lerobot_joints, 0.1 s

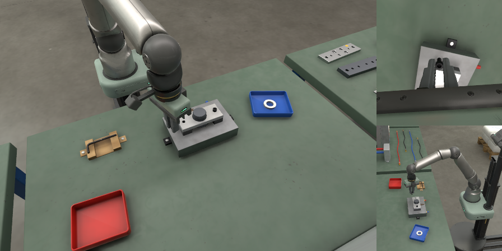R joints 6 30 19 81 -10 71 -95, 604 71 963, 0 0 -100, -95 -32 0, 12. Torso joints 406. Camera 990 -27 1443, -59 22 -77, 39 92 -4
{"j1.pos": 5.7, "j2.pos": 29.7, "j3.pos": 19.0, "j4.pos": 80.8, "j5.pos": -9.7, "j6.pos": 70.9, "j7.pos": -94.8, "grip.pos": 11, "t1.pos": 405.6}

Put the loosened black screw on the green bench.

{"j1.pos": 4.6, "j2.pos": 31.7, "j3.pos": 14.1, "j4.pos": 79.6, "j5.pos": -7.8, "j6.pos": 69.5, "j7.pos": -78.1, "grip.pos": 0, "t1.pos": 405.6}
